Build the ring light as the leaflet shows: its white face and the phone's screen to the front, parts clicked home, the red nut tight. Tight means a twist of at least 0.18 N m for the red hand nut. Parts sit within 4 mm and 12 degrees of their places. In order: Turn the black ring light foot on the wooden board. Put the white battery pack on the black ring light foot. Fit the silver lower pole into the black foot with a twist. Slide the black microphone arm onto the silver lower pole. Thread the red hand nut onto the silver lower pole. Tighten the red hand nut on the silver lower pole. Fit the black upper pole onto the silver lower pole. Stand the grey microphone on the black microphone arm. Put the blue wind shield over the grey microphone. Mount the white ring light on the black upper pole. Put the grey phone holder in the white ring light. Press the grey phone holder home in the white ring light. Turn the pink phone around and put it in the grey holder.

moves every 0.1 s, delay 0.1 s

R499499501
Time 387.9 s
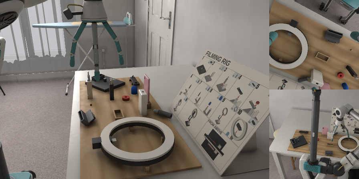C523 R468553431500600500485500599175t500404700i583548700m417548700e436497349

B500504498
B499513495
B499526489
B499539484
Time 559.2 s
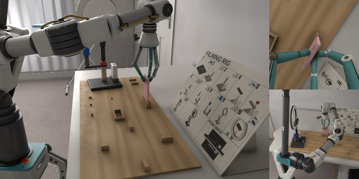C523 R513584485500600500598500521004t500485699i504502700m496502700e445528428

Rt500513495i480489490m519489490
R499498501i481490491
R499492501
R499487501
R499481501
R498477501500502500500
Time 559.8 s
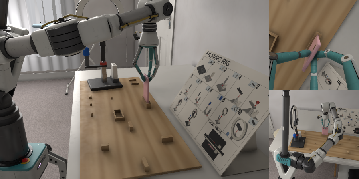C523 R513582485500600500598500521003t500485698i504501700m496501699e445527429

R498474501500511500500
R498473501500524500500
R498476500501539500500
R497481499501551501500e498490503
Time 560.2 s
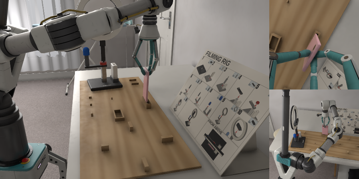C523 R513575485500600500599500511003t500485698i504501700m496501699e445524430

R497488499501558501500
R497492498501561502500
R497493499501562502500
R497495498501562502500
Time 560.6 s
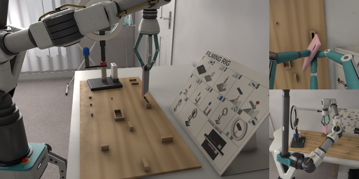C523 R512570484499600501588501452003t500485698i504501700m496501699e444521430

R497495499501562502500
R497496499501562502500
R497497499501562503500
R497498499501562503500
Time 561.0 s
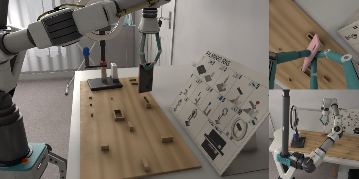C523 R511569484498600504535504406003t500485698i504501700m496501699e444520429

R497498499501562503500
R497499499500563504500
R497499499500563504500e498499497
R497501499501562505500
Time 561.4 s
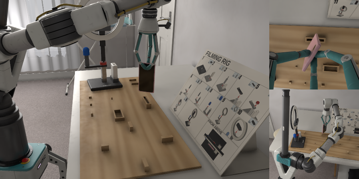C523 R511569483498600506465505407003t500485698i504501700m496501699e443520427

R497503499501561504500
R497506499501558504500
R498512499500546504500
R498515500500532503500
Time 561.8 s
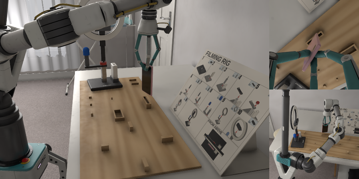C523 R510570483498600508413502451003t500485698i504501700m496501699e442520425

R498513501500518502500
hold
hold
hold
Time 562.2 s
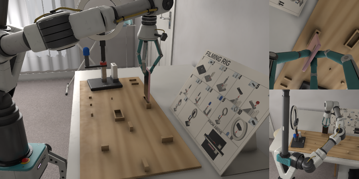C523 R510575483498600509402500478003t500485698i504501700m496501699e442522423

hold
R498500500
R497501500
R497503500499500500500
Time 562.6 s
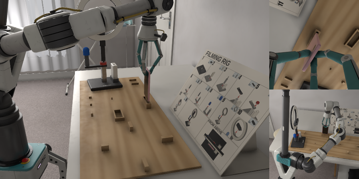C523 R510575483498600509402500479003t500485698i504501700m496501699e442522423

R498504500
R499504501
R499503500
R499501499
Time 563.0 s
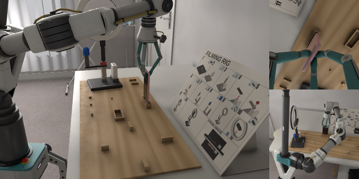C523 R510577482497600508402499479003t500485698i504501700m496501699e442523423

R499500498499500499500
R499500501497500499500
R498500504495500498500
R497501509493499498500
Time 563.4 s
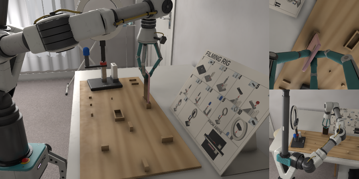C523 R510578481498600507402500479003t500485698i504501700m496501699e442523422

R497501510493500498500
R497501508494500499500
hold
hold
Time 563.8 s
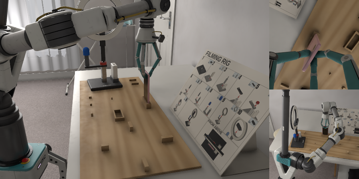C523 R509579484500600500402500479003t500485698i504501700m496501699e443521426

hold
R500505502500500501500
R501510503
R501513503501500502500
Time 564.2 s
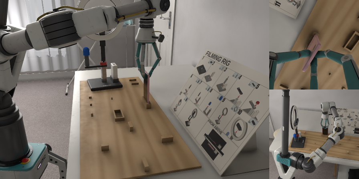C523 R509579484500600499402499479003t500485698i504501700m496501699e443521427

R501510502
hold
hold
hold
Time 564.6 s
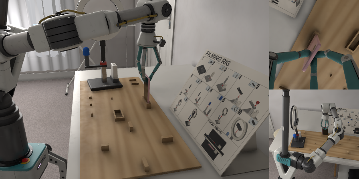C523 R510583484498600500402498479003t500485698i504501700m496501699e444524427

R499499501
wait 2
Rt500494501i503503500m496503500
Rt500490503
Rt500490502i504503499m496503500
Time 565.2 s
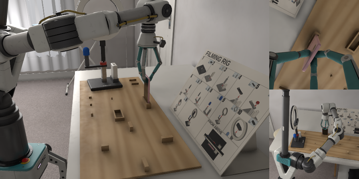C523 R510584484498600500402498479004t500484699i505502700m496502699e444524427

Rt500490502i503502500m497502500
Rt500490502
Rt500490501
Rt500490501
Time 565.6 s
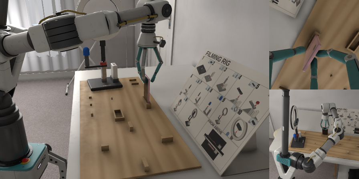C523 R510584484498600500402498479021t500469702i509505699m491505699e444524427

Rt500490501
Rt500489501
Rt500489500
Rt500489500
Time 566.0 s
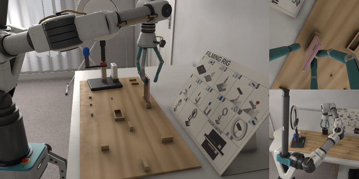C523 R510584484498600500402498479031t500455703i509505699m491505699e444524427

Rt500489500
Rt500489499
Rt500489499
R498498501t500489499
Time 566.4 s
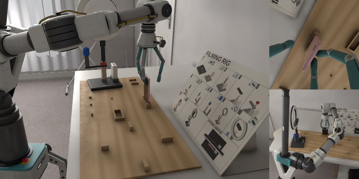C523 R510584484498600500402498479041t500440703i509505699m491505699e444524427

R497497500t500489499
R496492500t500489498
R497484500t500489498
R497475500500497498500t500491498
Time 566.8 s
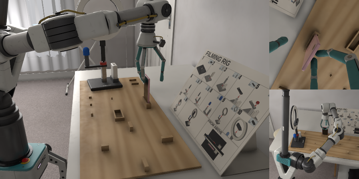C523 R510583484498600500402498479051t500425701i509505699m491505699e444524427

R496466499501492494500t500494499e492484492
R491469495502482487500t500496500e484485472
R484483491501470478500t500497500
R479499487500461470500t500498500
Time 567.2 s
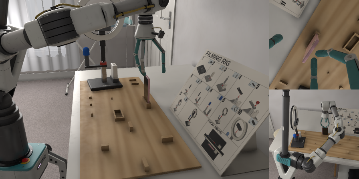C523 R509574483504600501404504471058t500415700i509505699m491505699e441519424

R477512485496456465500
R476517486492456463500
R476521487488457462500
R476523488483459461500
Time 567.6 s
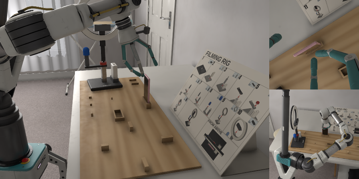C523 R505576479538592507435532432059t500413700i509505699m491505699e428521400

R477525488479461460500e452525449
R479526489475464460500e455524457
R482528490472468459500
R489527492473474463500
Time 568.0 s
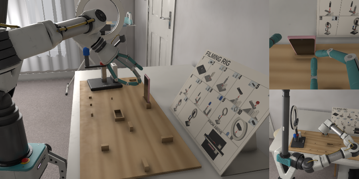C523 R501583474571569514489532406059t500413700i509505699m491505699e413529383

R499525497478481470500
R507517500485489480500
R507509502492494489500
hold
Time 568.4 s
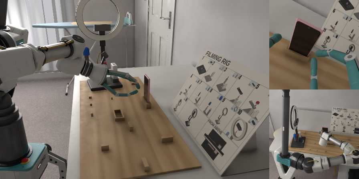C523 R500590472588543520520504402059t500413700i509505699m491505699e406538377

hold
hold
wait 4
R500498500
hold
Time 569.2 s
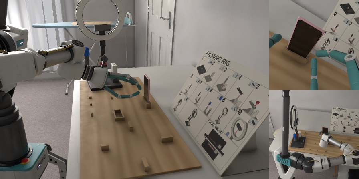C523 R502590473589541520522500402059t500413700i509505699m491505699e406539377

hold
hold
R510503504500501500500
R520507507
R527511509e520502513
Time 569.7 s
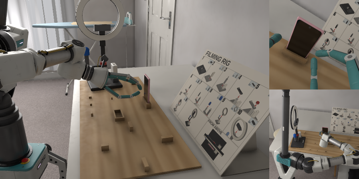C523 R502590472589540520522500402059t500413700i509505699m491505699e407539377

R527511509
R521508508499500500500
R514506507
R507503505
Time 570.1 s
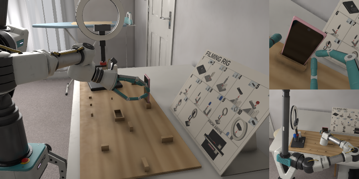C523 R511594475589541520521500402059t500413700i509505699m491505699e413540381

hold
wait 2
Rt500502500i498499500m502499500
Rt500505500i496498500m504498500
Ri496497500
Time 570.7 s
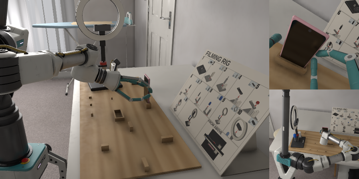C523 R513595476589541519521500402059t500414700i509505700m491505699e415540383

Rt500504500i500499500m504497500
Rt500504500m504497500
Rt500504500m504497500
Rt500504500
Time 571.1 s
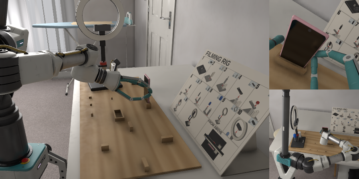C523 R513595476589541519521500402051t500420700i507504700m495504700e415540383

Rt500499500i498499499m502498499
Rt500510501i487493494m513492493
R499497502t500521502i476487488m524485487
R499493502t500529502i470483484m531481482
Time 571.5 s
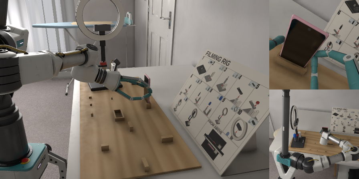C523 R513595476589541519521500402047t500422700i506503699m496503700e415540383

R499487501
R499481501t500528501i470483484m531481482
R498477501
R496469506500496502500i471483484
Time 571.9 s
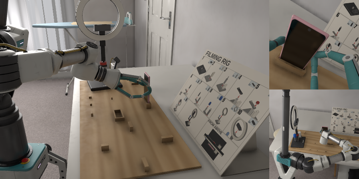C523 R513592476589541519521499402044t500425700i504503698m497503699e415539382

R492460511498491503500e486476493
R486451519497483505500e480469492
R480447525496477506500e477467492
R477446531496473507500
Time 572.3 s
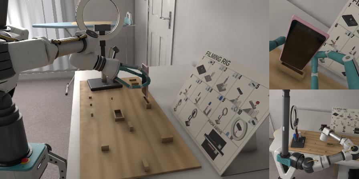C523 R511582479586544526530498404044t500425700i504503698m497503699e412532381

R476446533497471507500
R477446534497470506500
R477445535498469505500
R478447535499468503500
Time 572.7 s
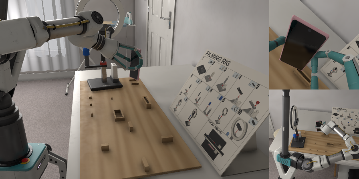C523 R502565491570553548558497418044t500425700i504503698m497503699e406522380

R477448536500467503500
R477450536501467502500
R476451538502467502500
R476452538504467501500
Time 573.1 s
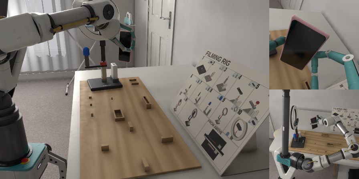C523 R494549503547557568583499444044t500425700i504503698m497503699e410523382

R476453539505467501500e534509526
R476453539506467500500e535504531
R476453540506468500500e536502536
R475455541507469499500
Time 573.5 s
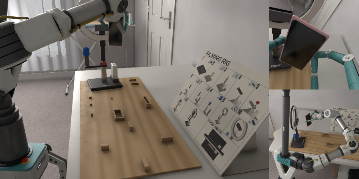C523 R484534516517554582598502478044t500425700i504503698m497503699e421525391

R476456542508470499500
R476460543509471500500
R476463544509473500500
R479475541508480500500
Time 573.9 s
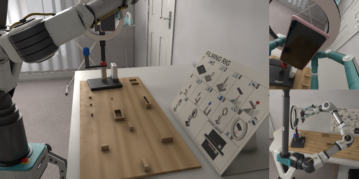C523 R475519530487547587599501514044t500425700i504503698m497503699e433525405

R483486535506487500500
R489494522
Re504501507
R497498503
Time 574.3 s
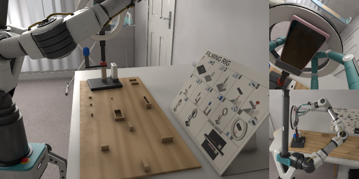C523 R468512542471541586595500532044t500425700i504503698m497503699e441527418

hold
hold
hold
hold
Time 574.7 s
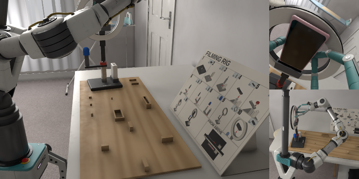C523 R467512542470540587595500533044t500425700i504503698m497503699e441526418

hold
R498499502
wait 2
R498501503498500500500
R498502503497500500500
R498502503
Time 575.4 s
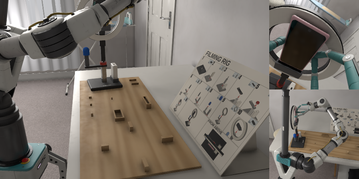C523 R467512543470541586595500532044t500425700i504503698m497503699e441526418

R498502502
R499503501
R499504501
R499504501
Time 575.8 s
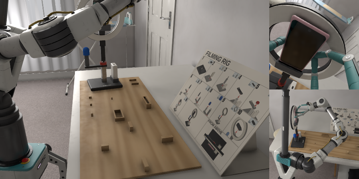C523 R467514543470542586595501532044t500425700i504503698m497503699e441526418

R499504501
hold
hold
hold
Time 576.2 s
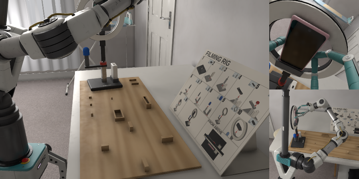C523 R467515543470542586595501532044t500425700i504503698m497503699e441527418

hold
R498506501
R498513501
R499516501
R499514501
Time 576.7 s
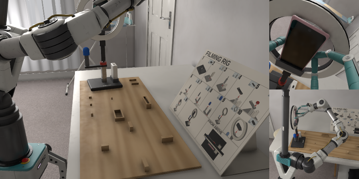C523 R467517543470542586595501532044t500425700i504503698m497503699e441528417

R499508501499500500500
hold
hold
hold
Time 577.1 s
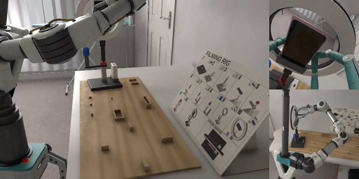C523 R467521543470543585595501532044t500425700i504503698m497503699e441530416

Rt500514501i485491493m516490492
R498500502t500501500i499500500m500500501
Rt500499500i501500500m499500500
Rt500499501i501500500m499500500
Rt500499500i501500499m498500499
Rt500498500i501501499m498501499
R500498501t500492500i511506500m488506499
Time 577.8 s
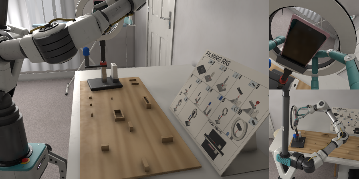C523 R467521543470543585595501532050t500422699i507505699m495505700e441530417

R502497499t500487500i524513500m475512499
R506491489t500485500i529516501m472514500e498496497
R509484476i529516500m472515500e495495492
R513474462i528516500m473515500e492492488
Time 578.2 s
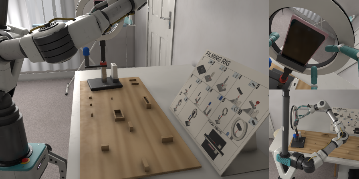C523 R468520541470543585595501532102t500405699i534520699m468519699e441529417

R515468453i528516500m472516500e492490489
R517464450i524514500m473516500e491487491
R516463451i519511500m478513500e494485496
R512468459i513507500m486508500e495487498
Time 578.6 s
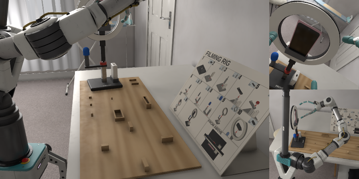C523 R474510526471543585595501532159t500403699i570540700m431540700e438526413

R509476470e498491501
R505486483i502501500e500495502
Re499498501
hold
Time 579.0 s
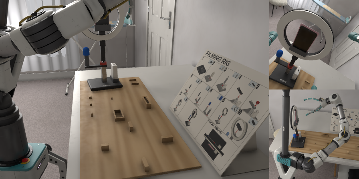C523 R477502516470543585595501532174t500403699i579546700m421546700e436522412

hold
hold
hold
hold
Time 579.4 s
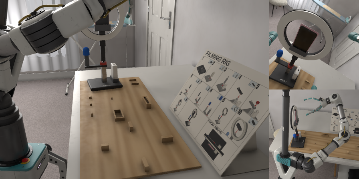C523 R477502515470543585595501532173t500403699i579546700m421546700e436521412

hold
hold
hold
hold
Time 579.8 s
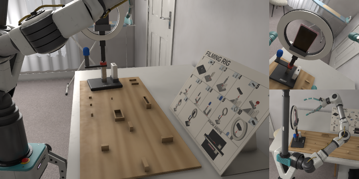C523 R477502515470543585595501532173t500403699i579546700m421546700e436521412

hold
hold
